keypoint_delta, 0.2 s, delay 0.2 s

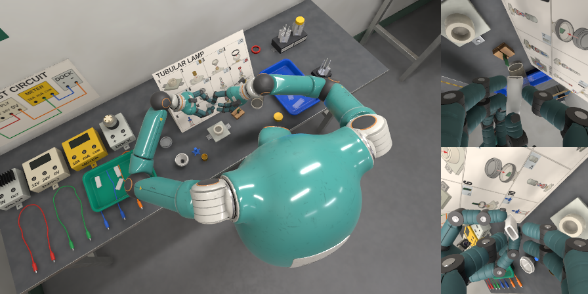R -54 899 565, -71 69 12, 67 72 -19, 17, tips 0 -17 146, 12 17 147, -12 17 147. L -89 914 575, 66 67 35, -16 -33 93, 16, tips 0 17 145, 12 -17 147, -12 -16 146. Base. Camera 1074, -4 92 39, 100 5 0

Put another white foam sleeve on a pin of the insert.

R500502500506507500489489504t500507499i500494500m500494500 L500500500501502496499499504t500498500i500500499m500501500
